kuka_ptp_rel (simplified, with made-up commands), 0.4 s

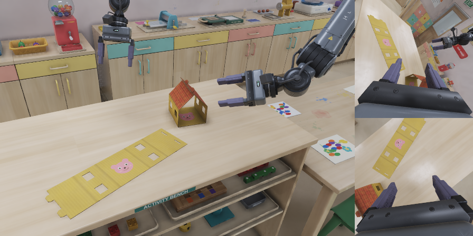R joints 78 23 -107 90 -45 -22 -77, 537 -26 1038, 33 26 -91, 71 -70 6, 94. L joints -9 70 -35 88 -4 45 -99, 409 365 1031, 54 -79 -29, -52 -58 62, 62. Torso joints 642. Base. Camera 1028 816 1419, -58 -61 -54, -73 68 3

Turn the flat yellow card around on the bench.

R: PTP_REL {A1 -2.41, A2 2.85, A3 0.25, A4 -4.49, A5 10.09, A6 -0.73, A7 -3.90}
L: PTP_REL {A1 28.68, A2 -6.09, A3 -12.06, A4 -6.39, A5 -37.01, A6 -7.60, A7 13.53}
